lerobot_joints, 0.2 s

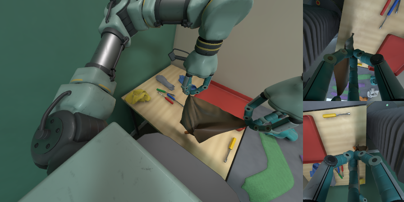R joints 107 28 -75 116 -112 129 86, 377 -93 325, -1 0 -100, -78 63 1, 0, tips 0 -6 148, 4 3 147, -7 4 147. L joints 112 32 -84 116 -107 120 89, 392 115 317, 0 0 -100, 73 69 0, 2, tips 0 8 148, 7 -5 147, -9 -5 146. Torso joints 361. Base. Camera 85 49 591, 49 41 -77, 64 -77 0
{"right_j1.pos": 106.8, "right_j2.pos": 28.1, "right_j3.pos": -75.2, "right_j4.pos": 116.4, "right_j5.pos": -112.3, "right_j6.pos": 128.8, "right_j7.pos": 85.8, "right_grip.pos": 0, "right_thumb_x.pos": 0.0, "right_thumb_y.pos": -6.5, "right_thumb_z.pos": 147.6, "right_index_x.pos": 4.0, "right_index_y.pos": 3.4, "right_index_z.pos": 146.9, "right_middle_x.pos": -6.8, "right_middle_y.pos": 4.1, "right_middle_z.pos": 147.2, "left_j1.pos": 111.6, "left_j2.pos": 32.2, "left_j3.pos": -83.9, "left_j4.pos": 116.1, "left_j5.pos": -107.1, "left_j6.pos": 120.3, "left_j7.pos": 88.6, "left_grip.pos": 2, "left_thumb_x.pos": 0.0, "left_thumb_y.pos": 8.0, "left_thumb_z.pos": 148.1, "left_index_x.pos": 7.4, "left_index_y.pos": -5.0, "left_index_z.pos": 147.4, "left_middle_x.pos": -9.4, "left_middle_y.pos": -5.2, "left_middle_z.pos": 146.5, "t1.pos": 360.9, "forward.pos": 0.0, "left.pos": 0.0, "turn_left.pos": 0.0}

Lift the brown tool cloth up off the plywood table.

{"right_j1.pos": 106.8, "right_j2.pos": 28.1, "right_j3.pos": -75.2, "right_j4.pos": 116.4, "right_j5.pos": -112.3, "right_j6.pos": 128.8, "right_j7.pos": 85.8, "right_grip.pos": 0, "right_thumb_x.pos": 0.0, "right_thumb_y.pos": 5.8, "right_thumb_z.pos": 141.0, "right_index_x.pos": -8.7, "right_index_y.pos": -5.2, "right_index_z.pos": 137.6, "right_middle_x.pos": 7.5, "right_middle_y.pos": -4.1, "right_middle_z.pos": 138.0, "left_j1.pos": 111.7, "left_j2.pos": 32.2, "left_j3.pos": -83.9, "left_j4.pos": 116.1, "left_j5.pos": -107.1, "left_j6.pos": 120.3, "left_j7.pos": 88.6, "left_grip.pos": 0, "left_thumb_x.pos": 0.0, "left_thumb_y.pos": -6.0, "left_thumb_z.pos": 140.4, "left_index_x.pos": -7.9, "left_index_y.pos": 4.5, "left_index_z.pos": 137.7, "left_middle_x.pos": 4.8, "left_middle_y.pos": 2.9, "left_middle_z.pos": 138.1, "t1.pos": 360.9, "forward.pos": 0.1, "left.pos": 0.1, "turn_left.pos": 0.0}
